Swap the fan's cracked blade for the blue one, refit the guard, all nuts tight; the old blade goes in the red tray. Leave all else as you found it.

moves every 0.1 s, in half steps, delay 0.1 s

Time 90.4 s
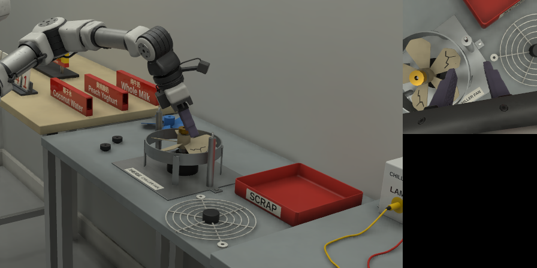C519 R496629637540591511528499404044e403589682

R473474592502484499500
R476480581500486500500
R482484563500490500500
R486490541500494500500
R495496518
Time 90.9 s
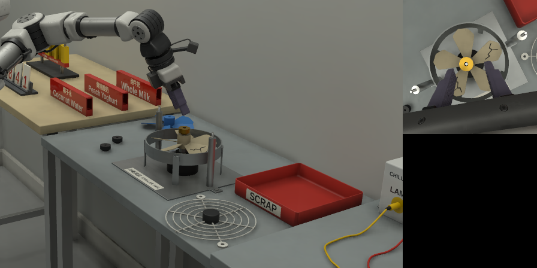C519 R490625653539591515537499407046e390588686

R499498504
hold
R500500500
R502504501503506503500
R504508501505520511500
R504510501507528517500
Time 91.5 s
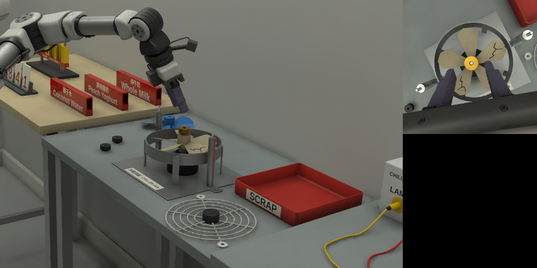C519 R491625654537592514531502405046e391588686

R504512501507532519500
R504512501507534517500
R504512501505534517500
R504512501505532517497
R502512501504532515500
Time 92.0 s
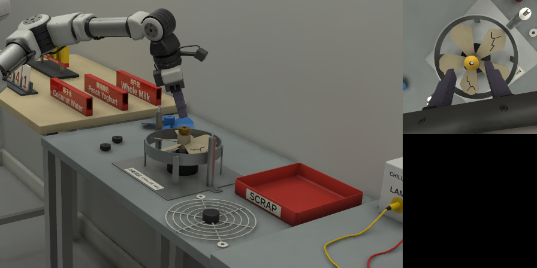C519 R492628654526596510503510401046e398589684

R502512501502534516500
R502512501500534516500
R504512499500534515500
R504512501500534515500
R502512501500534515500
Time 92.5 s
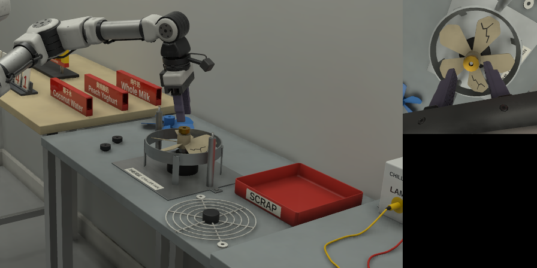C519 R493631654514599505470509405043e404591682

R502512501499534513500
R500512500497534513500
R500512500497534513500
R500518500497526511500
R500526500498514507500
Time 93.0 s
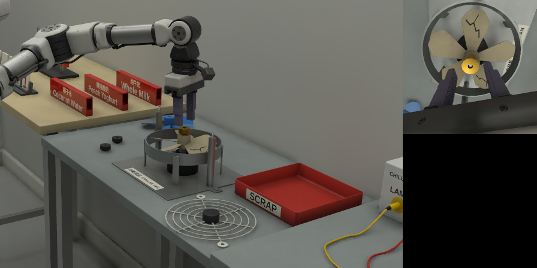C519 R493635655502600500441502420043e409594681

R500528500
R500522500500502500500e501518504
R498514501
R500506500
hold
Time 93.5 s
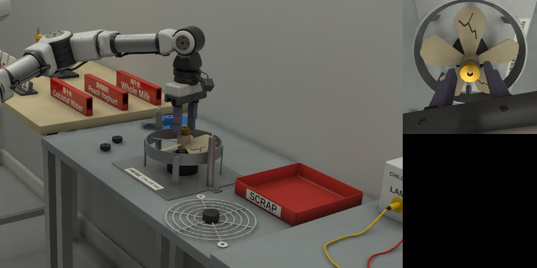C519 R493640655500600500437500422043e409598681

R500500500
hold
R500500500500500500475
hold
hold
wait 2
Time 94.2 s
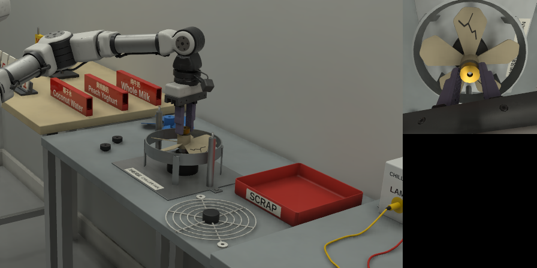C519 R493640655500600500437500422028e409598681

hold
R500500500500476500500
R500500500500432500500
R500500500502404499500
R500500500502396499500
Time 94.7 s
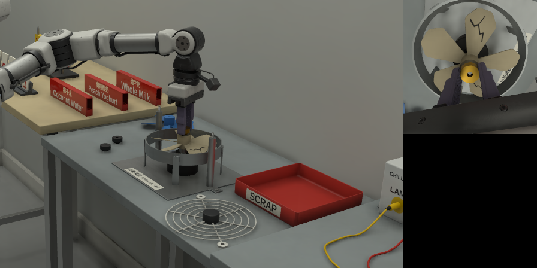C519 R493640655500600500475500403027e409596681

R500500500500394500500
R498500501500392500500
R498500501500392500500
R500500500500394500500
R500500500500394500500
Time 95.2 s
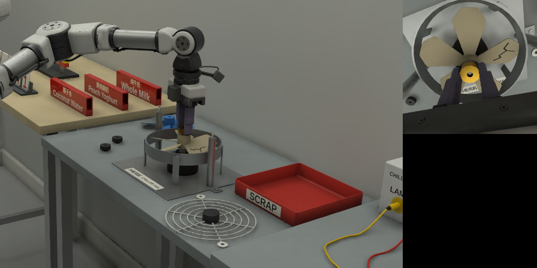C519 R493641655500600500568500427027e408590680

R500500500500394500500e499486496
R500500500500392500500
R500498500500392500500
R500498500500394500500
R500500500500394500500e500500500
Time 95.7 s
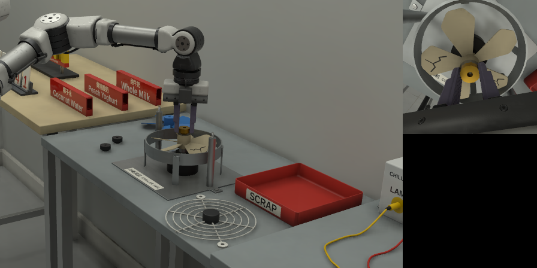C519 R493641655500600500598500518027e407585678

R500500500500392500500
R500498500500392500500e499490496
R500498500500418500510
R500498500500460500500
hold
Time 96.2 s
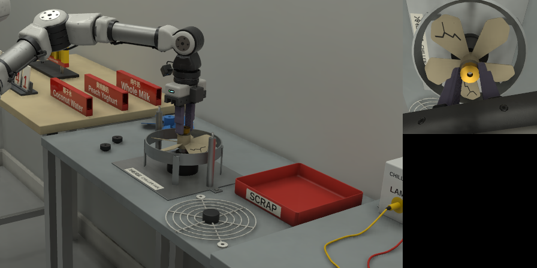C519 R493640655500600500557500582035e406583678

hold
hold
hold
R500502500500544500500
R500502500500586500500
R500502500500602500500
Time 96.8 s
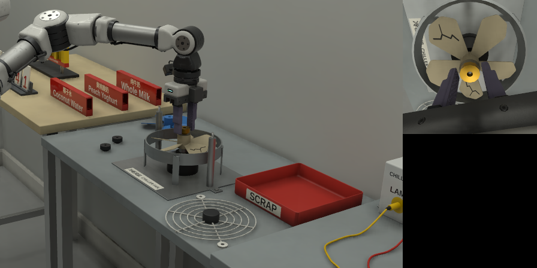C519 R493641655500600500580500560037e407585679

R500500500500604500500
R500500500500604500500
R500500500500602500500
R500500500500602500500
R500500500500604500500
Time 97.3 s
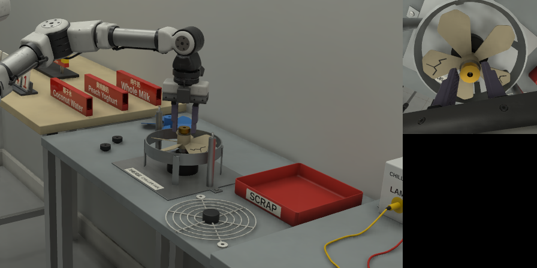C519 R493640655500600500591500459037e408591680

R500500500500604500500
R500500500500604500500e505524505
R500500500500604500500
R500502500500602500500
R500500500500602500500
